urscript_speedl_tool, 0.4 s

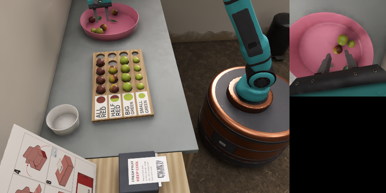R -217 648 1062, 0 100 0, -97 0 -24, 43. Camera 721, 0 77 64, 100 0 0

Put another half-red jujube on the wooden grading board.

speedl(in_tool([-0.001, -0.003, 0.053, 0.00, 0.00, 0.00]), a=5)
rq_move(156)
